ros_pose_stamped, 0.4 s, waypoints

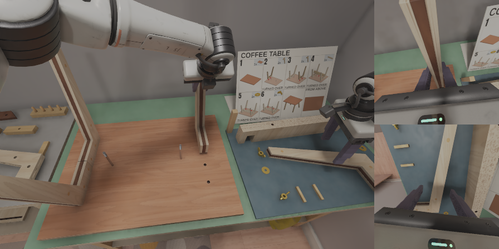R 462 -489 99, -4 -21 -98, 99 -11 -2, 86. L 635 -46 219, 57 6 -82, 11 -99 0, 30. Base. Head 0 50. Camera 148 0 594, 65 0 -76, 0 -100 0
right_pose: {position: {x: 0.4618, y: -0.4892, z: 0.0988}, orientation: {x: 0.740, y: 0.664, z: -0.087, w: 0.063}}
right_gripper: {position: 0.0857}
left_pose: {position: {x: 0.6353, y: -0.0458, z: 0.2193}, orientation: {x: -0.952, y: -0.051, z: -0.300, w: 0.017}}
left_gripper: {position: 0.0298}
base: {forward: 0.0000, left: 0.0000, turn_left: 0.000}
head: {pan: -0.001, tilt: 0.868}

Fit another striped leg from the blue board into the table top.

right_pose: {position: {x: 0.4607, y: -0.5235, z: 0.0811}, orientation: {x: 0.728, y: 0.663, z: -0.129, w: 0.116}}
left_pose: {position: {x: 0.6349, y: -0.0458, z: 0.2208}, orientation: {x: -0.953, y: -0.051, z: -0.299, w: 0.017}}
left_gripper: {position: 0.0000}
head: {pan: -0.004, tilt: 0.867}
